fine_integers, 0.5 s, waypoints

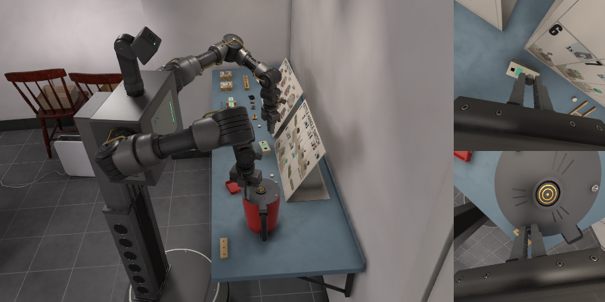R 423 -41 195, 0 -1 -100, 98 -21 0, 8. L 459 503 123, 0 0 -100, 58 -82 0, 16. Base. Camera 623 -1080 1219, -19 77 -61, 98 19 -7
42332,-4134,19529,24429,19665,-83,797,45933,50267,12260,-29947,-9484,-34,1569,0,0,0

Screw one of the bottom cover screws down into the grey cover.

42378,-4103,19469,31107,4095,-46,640,45934,50278,12264,-29946,-9485,-35,874,3,0,-2
